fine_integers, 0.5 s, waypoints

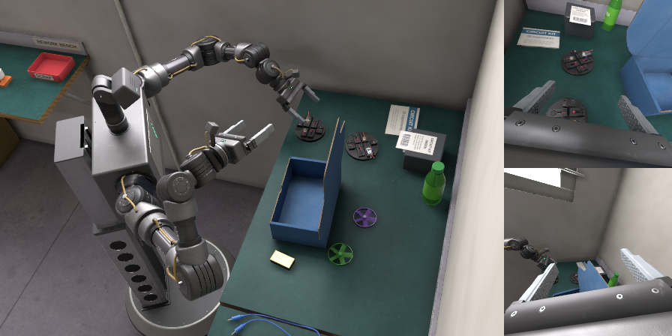R 462 -265 576, 80 59 -10, 57 -70 42, 110. L 697 150 162, 58 -53 -62, -67 -74 0, 110. Base. Camera 407 -1284 1664, 2 63 -78, 97 -18 -13
46174,-26545,57571,-19270,-11450,-20099,11000,69653,14991,16160,24018,-9186,11658,11000,0,0,0

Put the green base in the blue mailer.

46192,-26573,57554,-19269,-11449,-20102,11000,71063,18091,6480,25866,-6997,11761,11000,7,0,4
